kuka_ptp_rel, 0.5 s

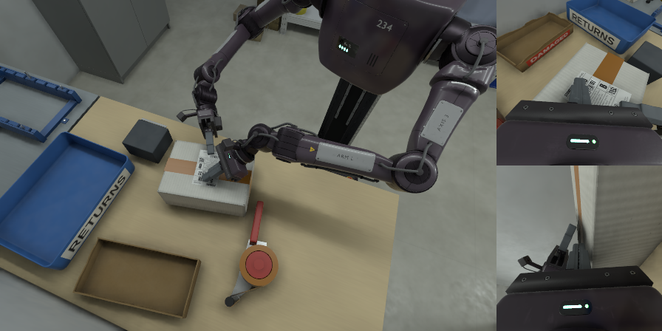R joints -4 46 -8 99 -32 21 -53, 546 -193 119, 64 76 -13, -12 -7 -99, 0. L joints 61 14 -80 85 -22 -47 -95, 619 -134 126, 72 -39 -57, -48 -88 1, 0. Torso joints 720. Base. Camera 800 182 834, -36 -31 -88, -66 75 1

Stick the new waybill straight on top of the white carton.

R: PTP_REL {A1 0.11, A2 -0.02, A3 -0.05, A4 -0.11, A5 -0.04, A6 0.01, A7 0.00}
R: GRIP(0.0)
L: PTP_REL {A1 -0.25, A2 -0.10, A3 -1.12, A4 -0.79, A5 1.58, A6 0.64, A7 -0.54}
L: GRIP(0.1)
